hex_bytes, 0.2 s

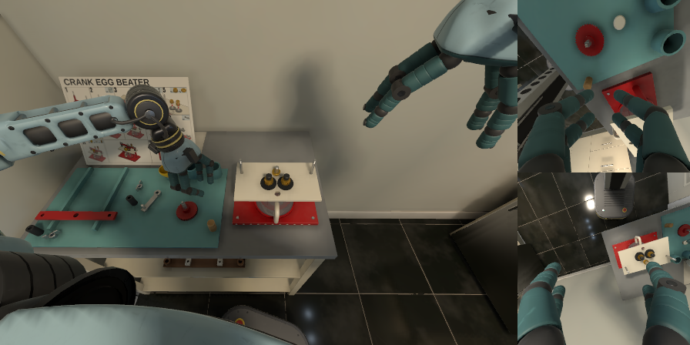R 219 165 222, 0 100 0, -95 0 30, 112, tips 19 -66 131, 19 66 131, -19 66 131, -19 -66 131. L -152 429 305, 24 97 -10, 44 -1 90, 25, tips 19 21 131, 19 -21 131, -19 -21 131, -19 20 131. Base. Camera 585, 0 78 63, 100 0 0

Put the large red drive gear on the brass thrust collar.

80080080080080080000080080080080080080080080080080080080096476F91B7E37FB799C42800800800800800800800800800800800800800800800
